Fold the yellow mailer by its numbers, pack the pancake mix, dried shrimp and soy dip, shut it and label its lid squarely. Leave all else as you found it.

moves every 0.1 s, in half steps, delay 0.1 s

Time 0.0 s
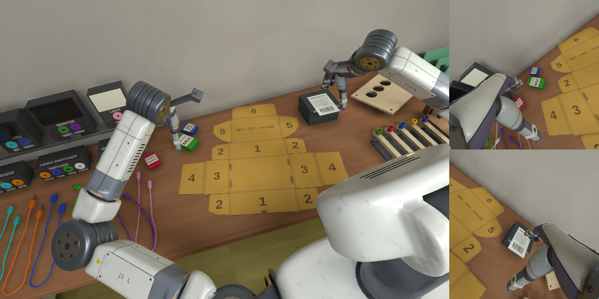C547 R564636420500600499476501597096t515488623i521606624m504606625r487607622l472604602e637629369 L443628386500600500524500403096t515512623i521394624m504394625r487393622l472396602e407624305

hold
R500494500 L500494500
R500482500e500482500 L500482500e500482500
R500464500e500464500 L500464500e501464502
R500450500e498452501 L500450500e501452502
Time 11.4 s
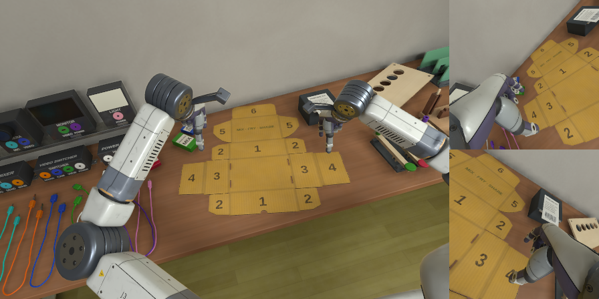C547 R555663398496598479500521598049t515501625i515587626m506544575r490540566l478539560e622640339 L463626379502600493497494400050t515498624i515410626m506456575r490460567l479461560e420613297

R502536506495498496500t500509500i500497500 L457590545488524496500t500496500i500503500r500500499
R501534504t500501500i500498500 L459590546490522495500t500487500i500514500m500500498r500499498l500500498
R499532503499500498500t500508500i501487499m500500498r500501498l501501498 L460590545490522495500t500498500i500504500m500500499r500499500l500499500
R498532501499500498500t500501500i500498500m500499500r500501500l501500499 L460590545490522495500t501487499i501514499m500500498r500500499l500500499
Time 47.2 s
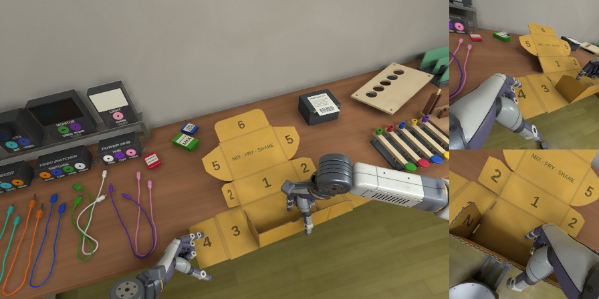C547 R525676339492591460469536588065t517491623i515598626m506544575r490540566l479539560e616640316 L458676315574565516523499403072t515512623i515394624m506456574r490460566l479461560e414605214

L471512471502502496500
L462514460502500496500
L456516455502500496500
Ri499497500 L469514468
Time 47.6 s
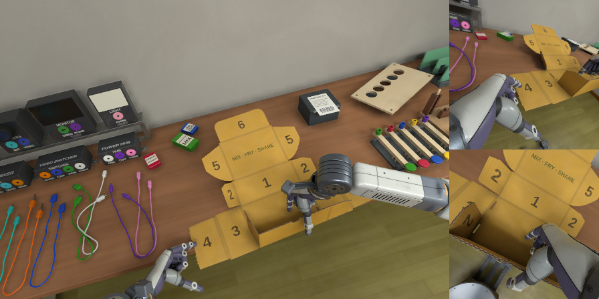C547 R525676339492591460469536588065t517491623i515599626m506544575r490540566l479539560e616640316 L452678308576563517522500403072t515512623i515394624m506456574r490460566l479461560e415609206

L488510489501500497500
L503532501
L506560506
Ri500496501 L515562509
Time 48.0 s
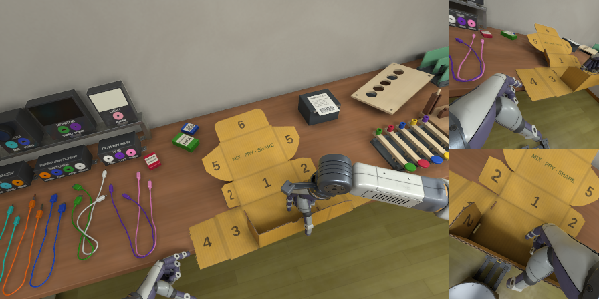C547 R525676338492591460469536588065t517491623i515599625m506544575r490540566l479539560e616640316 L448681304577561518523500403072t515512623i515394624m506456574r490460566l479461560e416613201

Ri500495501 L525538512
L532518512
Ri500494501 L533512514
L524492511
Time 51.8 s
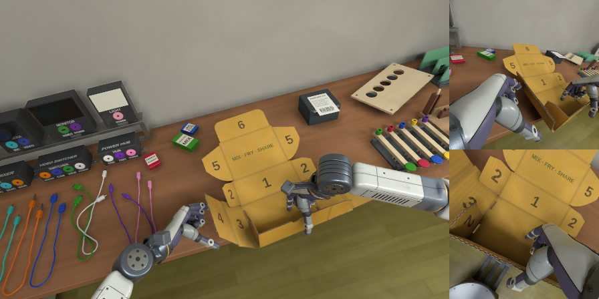C547 R525676339492591460469536588065t517491623i515598625m506544575r490540566l479539560e616640316 L467659329577561515513507401067t515512623i515403626m506456574r490460566l479461560e413614221

Ri500493502
hold
hold
Li501499500
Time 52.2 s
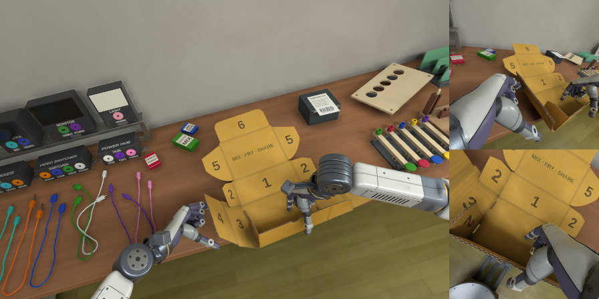C547 R525676339492591460469536588065t517491623i515598626m506544575r490540566l479539560e616640316 L467659329577561515513507401068t515512623i515402625m506456574r490460566l479461560e413614221

hold
Ri500494501 Li501500500
Ri500495501
hold
Ri500496501 Li501501501
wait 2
Ri500497500
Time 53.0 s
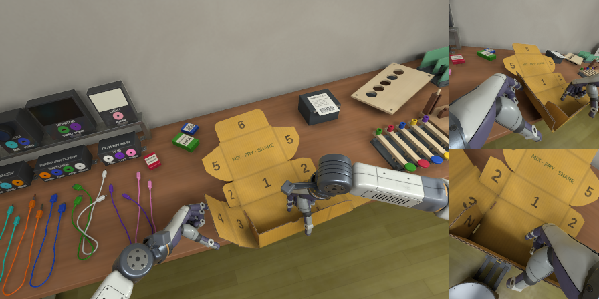C547 R525676339492591460469536588065t517491623i515598626m506544575r490540566l479539560e616640316 L467659329577561515513507401067t515512623i516403626m506456574r490460566l479461560e413614221

Rt499500500
Ri500498500 Li501499499
hold
Ri500497501 Li500498499
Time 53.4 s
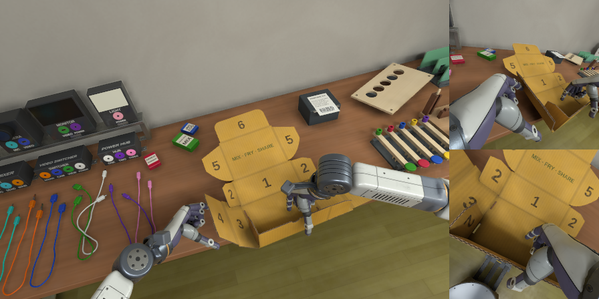C547 R525676339492591460469536588065t517491623i515599625m506544575r490540566l479539560e616640316 L467659329577561515513507401067t515512623i516403626m506456574r490460566l479461560e413614221

Ri500496501
Li500500501
Ri500495501
Rt500501500
Ri500495501 Li500500499
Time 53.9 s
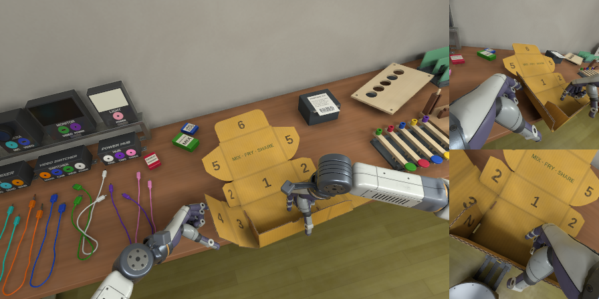C547 R525676339492591460469536588065t517491623i515599625m506544575r490540566l479539560e616640316 L467659329577561515513507401068t515512623i515402626m506456574r490460566l479461560e413614221

Li500498499
Ri500494501 Li501496499
Li501496499
Li501498499
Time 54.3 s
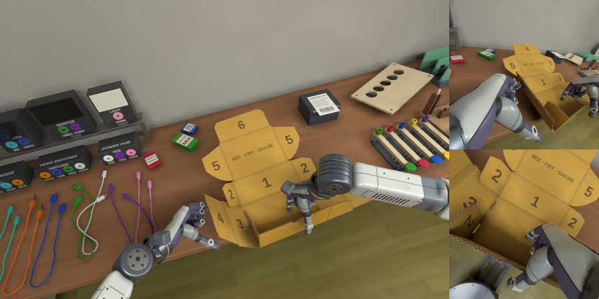C547 R525676339492591460469536588065t517492622i515599625m506544575r490540566l479539560e616640316 L467659329577561515513507401069t515512623i515401625m506456574r490460566l479461560e413614221

Ri500493501
Ri500493502
Li501500500
Li500501501
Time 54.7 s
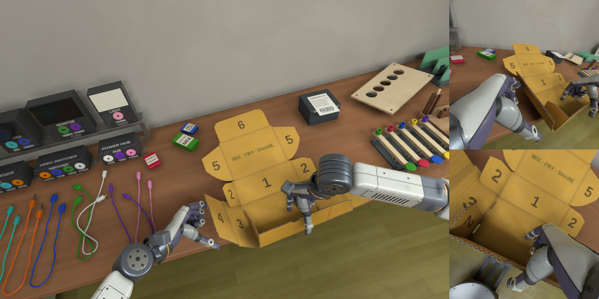C547 R525676339492591460469536588064t517492622i515598626m506544575r490540566l479539560e616640316 L467659329577561515513507401069t515512623i516400625m506456574r490460566l479461560e413614221

Ri500493501 Li500503501
Ri500494501
hold
Li501502501
hold
Rt501500500i500495501
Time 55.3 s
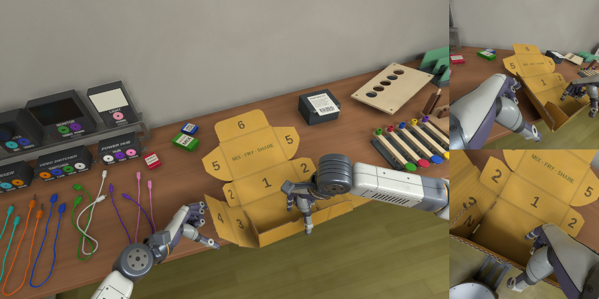C547 R525676339492591460469536588064t517492622i515598626m506544575r490540566l479539560e616640316 L467659329577561515513507401068t515512623i515403626m506456574r490460566l479461560e413614221

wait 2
Li501500500
Li500499499
hold
Li500498500
R503524493 L509512525497496499500i501499500
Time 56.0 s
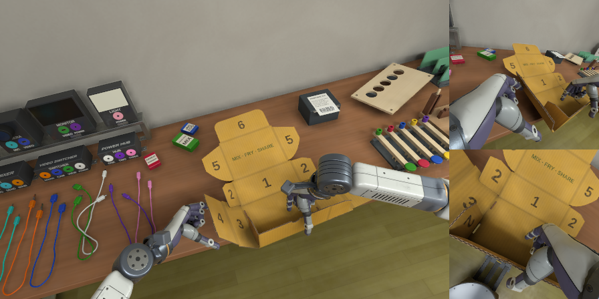C547 R525676339492591460469536588065t518491622i515598626m506544575r490540566l479539560e616640316 L467659329577561515513507401068t515512623i515403625m506456574r490460566l479461560e413614221

R502526492 L525530560491488501500
R502528492t499500500i500495501 L537546586484482501500
L540552591478482503500e507498610
L531552585472486504500e515488614
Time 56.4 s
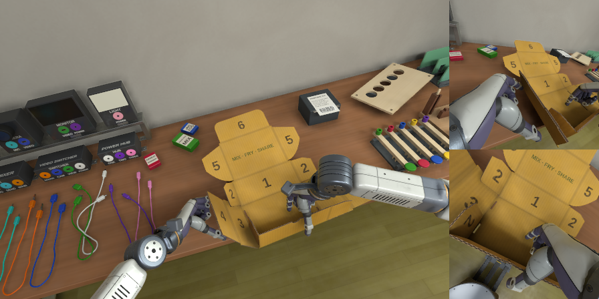C547 R525676338492591460469536588065t518491622i515599625m506544575r490540566l479539560e616640316 L471664338576563516520501402068t515512623i516402626m506456574r490460566l479461560e413615232

L516548580466496506500i499495499
L510546570466508506500i499493499
L513540556472520504500
L521532539482524502500t503497501i500498499
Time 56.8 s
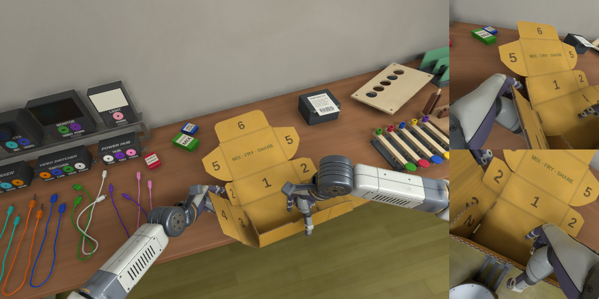C547 R525676338492592461469535588066t517491622i515599625m506544575r490540566l479539560e616640316 L476673353574567504523481404073t513514622i515396624m506456574r490460566l479461560e417614254

Ri501494501 L527518527492522503500t504497501
L527498511501512497500t505496502
L517478493503502491500t505495502
L512472475506498484500t505494502
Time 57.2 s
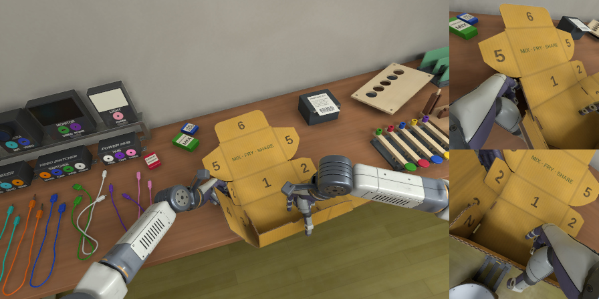C547 R525676338492592461469535588066t517491622i515599625m506544575r490540566l479539560e616640316 L480677358573568489509474404073t513515622i515398625m506456574r490460566l479461560e422617264

Ri501494502 L514470467506496480500i501495498
Ri501493502 L517478460504496476500t506500500
L519486456499496477500t505502500i502496499
L520496458496494479500t504503499
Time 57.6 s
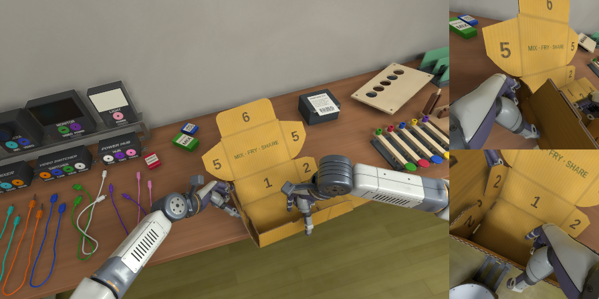C547 R525676339492591460469535588065t517491622i515598626m506544575r490540566l479539560e616640316 L482671352581558493509477403067t515508624i514395624m506456574r490460566l479461560e418618256

Ri501495501 L523500459493492483500t503504499
Rt501501500i501497500 L521502467495492489500t503504498
Li501506503
Ri501498500 Lt503502499i500508504
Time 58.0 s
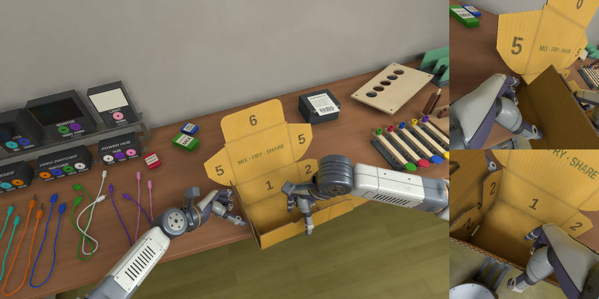C547 R525676338492591460469536588064t516491622i515596626m506544575r490540566l479539560e616640316 L485670345587549497512474404074t517511623i516387621m506456574r490460566l479461560e416619249

Rt502500501 L509506496t501501500i500510504
Ri501497501 Lt501499500i500511504
Lt499497500i500510503
Rt502502500 Lt499497500i500509503
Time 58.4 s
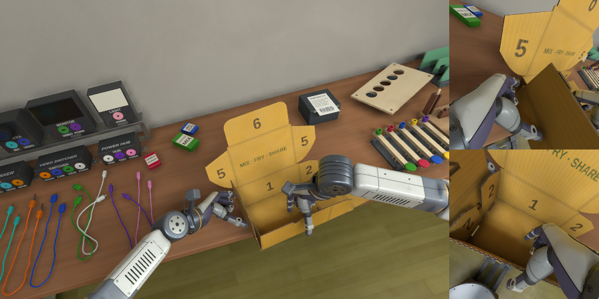C547 R525676338492591460469536588065t517490622i516596626m506544575r490540566l479539560e616640316 L485670345587548498513474404073t517511623i516391622m506456574r490460566l479461560e416619249

Lt502498501i499508503
Rt502501500 Li499508503
Rt501501500 Lt500498500
Rt502500500 Lt498498500
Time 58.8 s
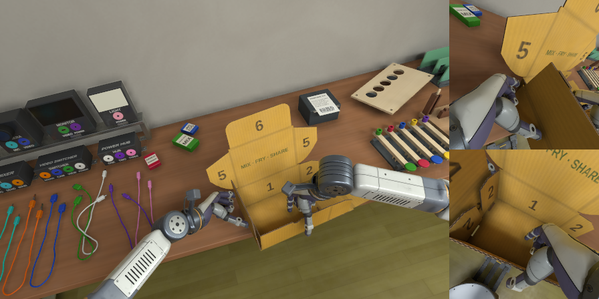C547 R525676338492591460469536588064t518491622i516596626m506544575r490540566l479539560e616640316 L486670344588548498513474404070t517510623i516393623m506456574r490460566l479461560e416619249

Rt501500500 Lt501499500i499507502
hold
Lt503499501
Lt502499500i499504501
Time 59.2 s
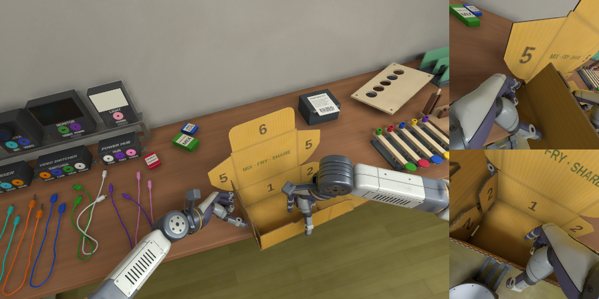C547 R525676338492591460469536588064t518491622i516596626m506544575r490540566l479539560e616640316 L486669344587548498513474404068t516510622i515398625m506456574r490460566l479461560e416619249

Li499502500
Lt498498500
Ri500497501 L507508493t502499500i500501500
L507508488t502499501i500499500
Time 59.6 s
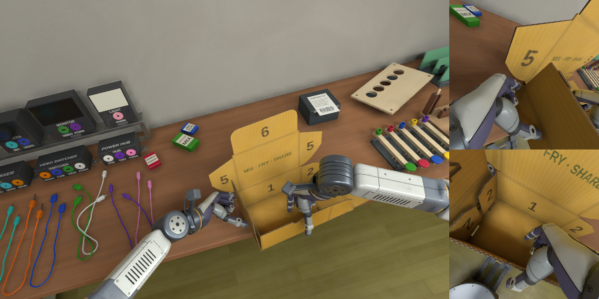C547 R525676338492591460469536588064t518491622i516596626m506544575r490540566l479539560e616640316 L486669344587548498512474404067t516510622i515399625m506456574r490460566l479461560e416619249

L507508486497500499500t498498500i500498499
Lt502500500i499498499
Ri501499500 L505506492t502500500
Lt499500500i499500500
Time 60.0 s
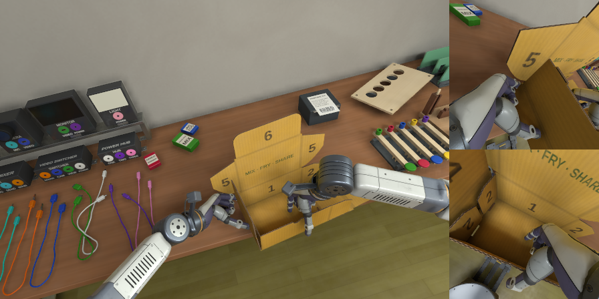C547 R525676338492591460469536588064t518491622i515596626m506544575r490540566l479539560e616640316 L486669343588548499513474404067t516508623i516396624m506456574r490460566l479461560e416619247

Ri500500499 Lt502501500i498500500
Lt502501500i498500500
Lt499501500
Ri500499501 L503506498t502501500
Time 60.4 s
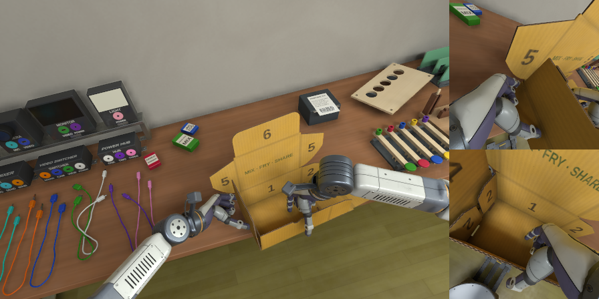C547 R525676338492591460469536588064t518491622i516597625m506544575r490540566l479539560e616640316 L486670343588548498513473404068t517507623i516393623m506456574r490460566l479461560e416619247

Lt500501500
Ri500498501 Li499504501
Lt501501499
Lt503501500i499505502
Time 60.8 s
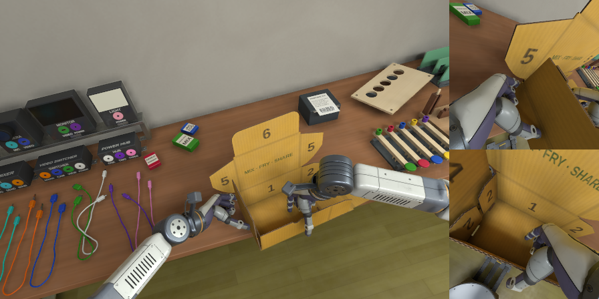C547 R525676338492591460469536588064t518491622i515596626m506544575r490540566l479539560e616640316 L486670343588548498513473404068t516508623i515393623m506456574r490460566l479461560e416618247

Lt503500500
Lt501499500
Lt503500500
Lt503500500
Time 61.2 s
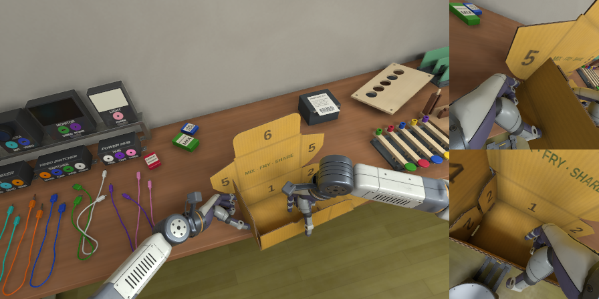C547 R525676338492591460469536588064t518491622i515596626m506544575r490540566l479539560e616640316 L486670342588548498513473404068t517508623i515393623m506456574r490460566l479461560e416619247

hold
Ri501499500 Lt501499500i499505501
hold
hold
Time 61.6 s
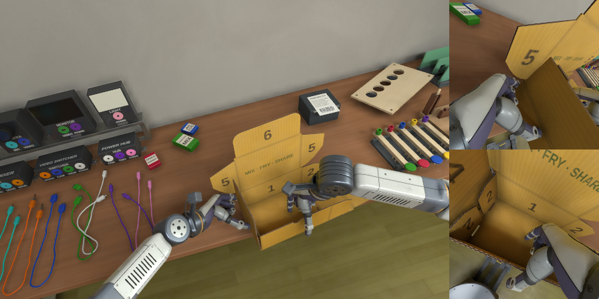C547 R525676338492591460469536588064t518491622i515596626m506544575r490540566l479539560e616640316 L487670342588548498513473404068t518508623i515393623m506456574r490460566l479461560e416619247

Li499505502
Li499506502
Ri500498501
Lt500500501i499508502
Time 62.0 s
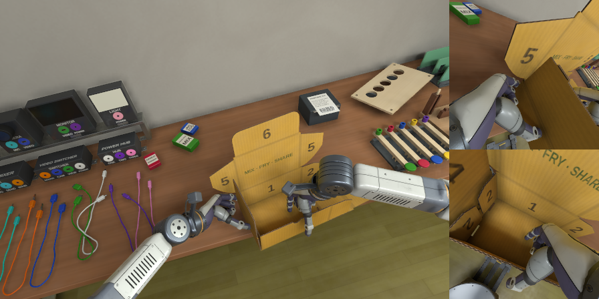C547 R525676338492591460469536588064t518491622i516596626m506544575r490540566l479539560e616640316 L487670342588548498513473405068t518508623i515393623m506456574r490460566l479461560e416619247

Li499508503
Lt500499500i500508503
hold
Ri501500500
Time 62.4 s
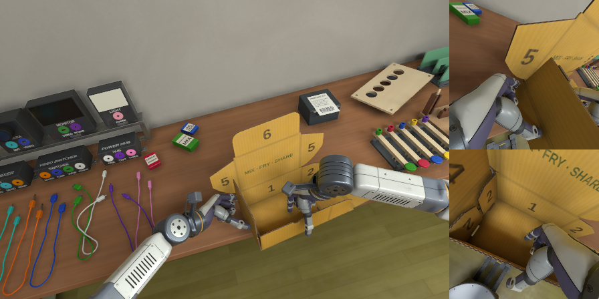C547 R525676338492591460469536588064t518491622i515596626m506544575r490540566l479539560e616640316 L486670342588548498513473405068t517508623i515394623m506456574r490460566l479461560e416619247

hold
Ri501501499
hold
Ri500501500 Li500506502
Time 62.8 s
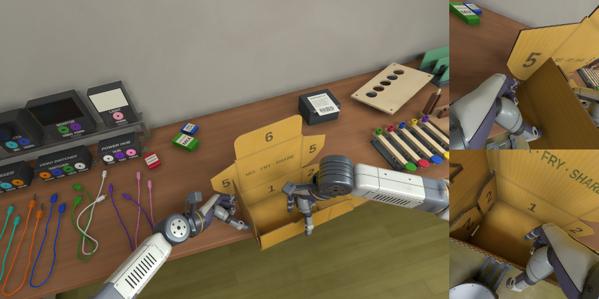C547 R525676338492591460469536588064t518491622i516596626m506544575r490540566l479539560e616640316 L486670342588548498513473405067t517508623i515395624m506456574r490460566l479461560e416619247

Ri500499501
hold
hold
Ri500501500
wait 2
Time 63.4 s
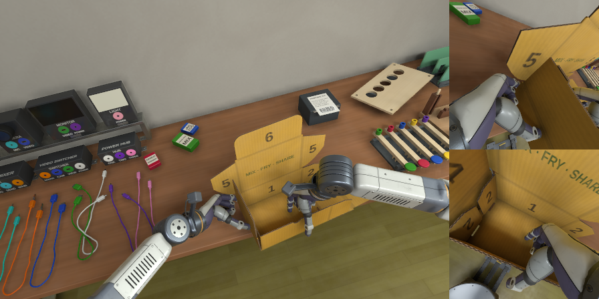C547 R525676338492591460469536588064t518491622i515596626m506544575r490540566l479539560e616640316 L486670342588548498513473405067t517508623i515395624m506456574r490460566l479461560e416619247

Ri501502499 Li500505502
L503502501491498497500
Ri501503499 L502496503477494491500e501486509
L503492505469488485500t500499500
L504490507465486482500
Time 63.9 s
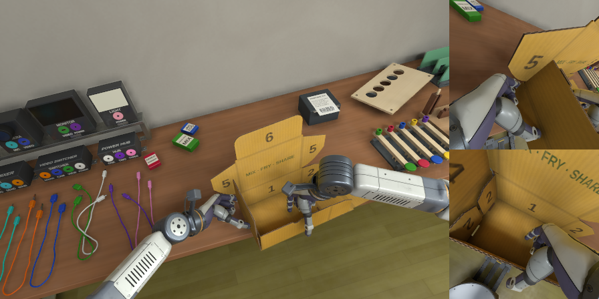C547 R525676338492591460469536588064t518491622i515597626m506544575r490540566l479539560e616640316 L486669343589546497514467407067t516508623i516395624m506456574r490460566l479461560e416618248

Ri500502500 L506490506466484484500i500504501
Ri500501500 L507492507470482486500
L513496506477476491500t504500500
L517498503486468500500t506500501i499503501
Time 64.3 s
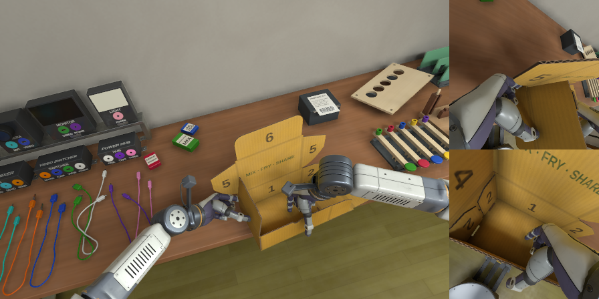C547 R525676338492591460469536588064t518491622i515596626m506544575r490540566l479539560e616640316 L487667344593536498519446418066t512507622i516396624m506456574r490460566l479461560e416615251

Re493510497 L522500500494464506500t508500501e499464498
L523502502503468508500i498500500e502462503
Ri501501500 L524504504507474510500t510498501
L520508501513482513500i498500500
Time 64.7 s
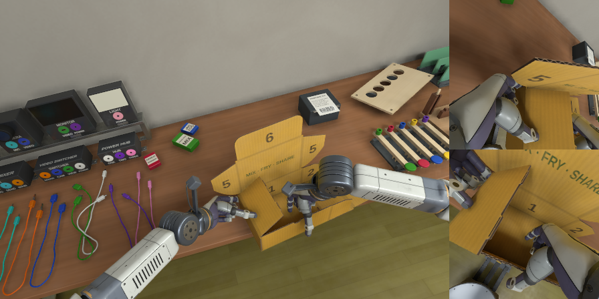C547 R525676338492591460469536588064t518491622i515597626m506544575r490540566l479539560e616640316 L489666345591538516536443426069t513510622i516396624m506456574r490460566l479461560e416610250

Ri502500500 L517512501518490517500
L512514500525498517500i500501500
L506514498531508515500t499498501
Ri502499501 L503514498527510511500
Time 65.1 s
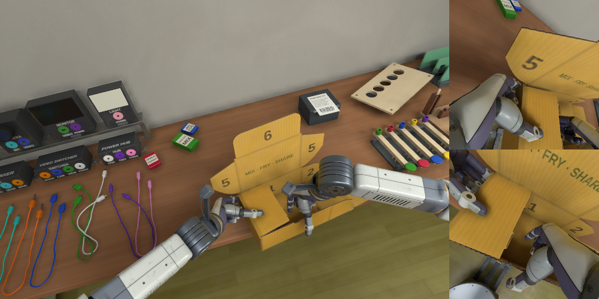C547 R525676338492591460469536588064t518491622i515597625m506544575r490540566l479539560e616640316 L491668346585544528548457423069t521509623i514394623m506456574r490460566l479461560e416610250

Ri502498501 Lt494498501
Lt492498501i502500501
Lt489497501i503500500
Lt487497500i503500500
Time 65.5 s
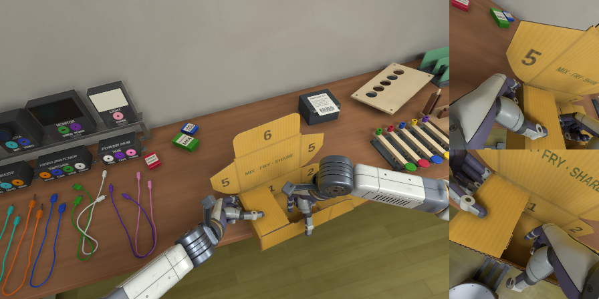C547 R525676338492591460469536588064t518491622i516596626m506544575r490540566l479539560e616640316 L491669345585544530546467417069t529510623i513396624m506456574r490460566l479461560e416613248

Lt485497500
L504508499502502503500t487498501
Ri501499500 Lt486498501
Lt486498501
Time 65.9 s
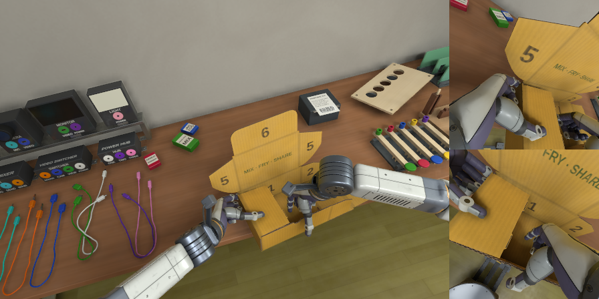C547 R525676338492591460469536588064t518491622i516596626m506544575r490540566l479539560e616640316 L491668345585544529546468417068t527509622i516394623m506456574r490460566l479461560e416613248

Lt485498500
Ri501497501 Lt484498500
Ri501496501 Lt483498500
Lt482497500
Lt481497500
Lt480497500i500502501
Lt479497499i500504501
Ri500495501 L502512496501500502500t478497499i500505501
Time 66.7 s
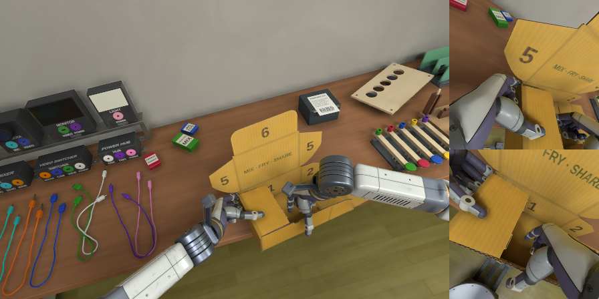C547 R525676338492591460469536588064t518491622i516596626m506544575r490540566l479539560e616640316 L491668345585544529545467417068t525508623i516394623m506456574r490460566l479461560e416613248

L502512496499500503500i500506502
R498510494493500500500 L502512496499500503500t478496499i500506502
R497492495497502502500 Lt477496498i500507502
R494482494508504509500 Lt476495498i500508502
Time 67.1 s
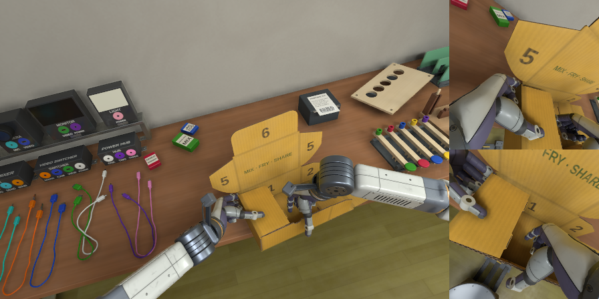C547 R525676338491591460469535588063t518491622i515595626m506544575r490540566l479539560e617640316 L491667346585543529546466418068t522510623i516397624m506456574r490460566l479461560e416612249

R492476498520506516500i500504500 Lt476494499i500507502
R492480498526508521500t497498501i500512498 Li500506502
R492482498527508523500t497497501i500512497 Lt477490499
R491484497527508523500t497498500 Lt479488499
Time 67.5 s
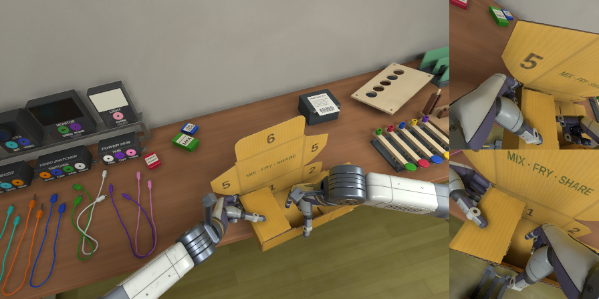C547 R523672337479594474470519593068t517489623i516601625m506544575r490540566l479539560e620642315 L492667345585543529546466418072t515517621i516403626m506456574r490460566l479461560e416613248

R491484497528508525500t499499500e528516489 Li499502500
R492484495528508525500t499500500 Lt478487499i499501500
R492486495528508525500 Lt482487499i499500499
R492486495529510522500 Lt484487500i499498499m500500501
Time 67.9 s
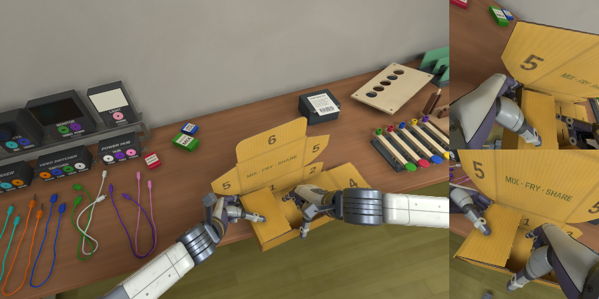C547 R521668337463593494474496596070t515488623i516603625m506544575r490540566l479539560e626645313 L492667345585543529546465418073t514518620i516404626m506456573r490460566l479461560e416612248

R490486495529510522500 Lt486488501
R486486493527510523500 Lt489488502i500493499
R478490488524512525500 Lt486487502i500493499
R463492484518514527500 Lt491488503i500494499m500500501
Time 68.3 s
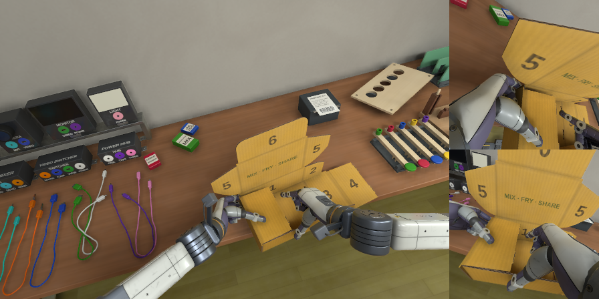C547 R518665336449585515483473595070t515488623i516603625m506544575r490540566l479539560e628652309 L492667345585543529546465418076t516518620i515398625m506456574r490460566l479461560e416613248

R446496480508516526500e447544482 Lt488488502
R447504489492510517500e447526492 Lt492489502
R458512501477502508500e462506501 Lt489489502
R470518512468494502500e477492508 Lt489489502m500500499
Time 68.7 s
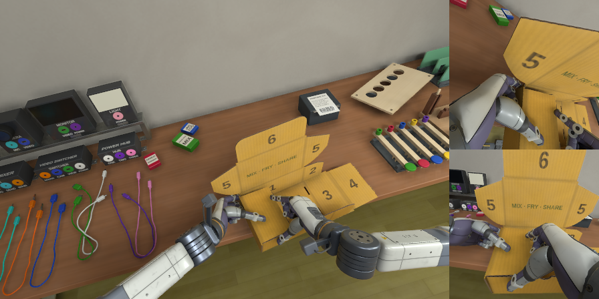C547 R508664333439576521495470595071t515488623i516603625m506544575r490540566l479539560e620660306 L492668345585543529545465418076t519517621i515394624m506456575r490460566l479461560e416612248

R477520515464490500500i500502499 L499510498t489491501
R478526514462486496500 L499510496499500503500t490495500
R477530513461484495500i500496502 L500510493496500501500t490498499
R487516513472490497500 L499502496493500497500m500500501
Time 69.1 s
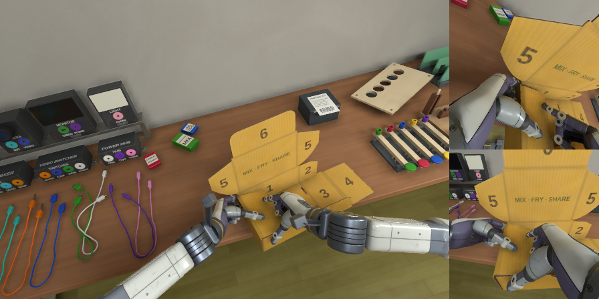C547 R504667335438579499490493599073t515486622i515605624m506544575r490540566l479539560e616658308 L492668345585544529546465418068t518508623i515394623m506456574r490460566l479461560e416612249

R494508506 L501498494491502494500t497500500
Rt500506502i501501500 L501496494488502493500t502502500i500502501
Rt501507502 L502494496488500493500t498502500i499504501
Rt501507502 L502496496491500494500t500504500e500494500
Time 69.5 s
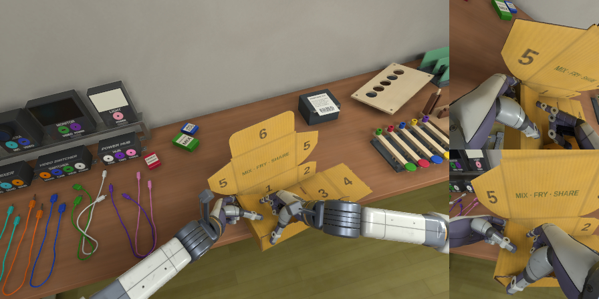C547 R503668335439579490487502599075t515485622i515606624m506544575r490540566l479539560e615657308 L491668345587543526544458421070t515508623i516391622m506456574r490460566l479461560e416610249

Rt501506502 Li499505502
Lt499502500
Rt501505502 Lt501501500i499505502
L503500498i499506502
